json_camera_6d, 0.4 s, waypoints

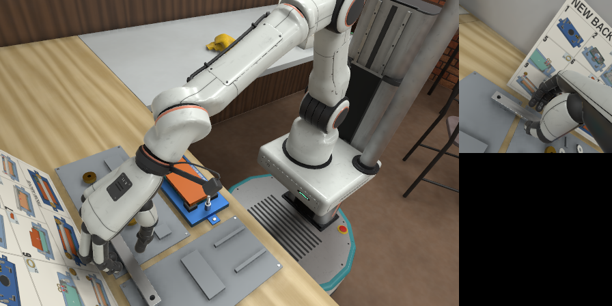R -197 191 608, -11 73 67, -77 36 -52, 32, tips 21 40 177, 34 93 178, 9 93 178, -14 57 94, -30 55 85. Base. Camera 616, 12 -73 -67
{"arm": {"position": [-0.197, 0.191, 0.608], "rotation": [0.626, 0.577, -0.524, -0.772, 0.362, -0.523], "gripper": 0.032, "thumb": [0.021, 0.040, 0.177], "index": [0.034, 0.093, 0.178], "middle": [0.009, 0.093, 0.178], "ring": [-0.014, 0.057, 0.094], "little": [-0.030, 0.055, 0.085]}, "base": [0.000, 0.000, 0.000]}

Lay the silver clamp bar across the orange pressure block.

{"arm": {"position": [-0.198, 0.202, 0.618], "rotation": [0.626, 0.577, -0.525, -0.772, 0.360, -0.524], "gripper": 0.032, "thumb": [0.022, 0.040, 0.177], "index": [0.034, 0.093, 0.178], "middle": [0.009, 0.093, 0.177], "ring": [-0.014, 0.057, 0.094], "little": [-0.030, 0.055, 0.084]}, "base": [0.000, 0.000, 0.000]}
